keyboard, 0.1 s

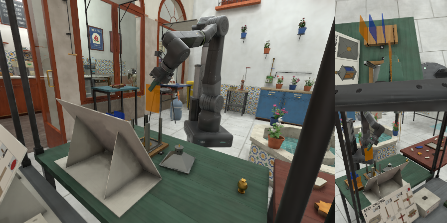R -75 93 765, -53 76 36, 56 0 83, 2. Camera 1192, 1 26 97, 100 -4 0

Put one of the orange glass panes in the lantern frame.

> d1 f2 s1 x2
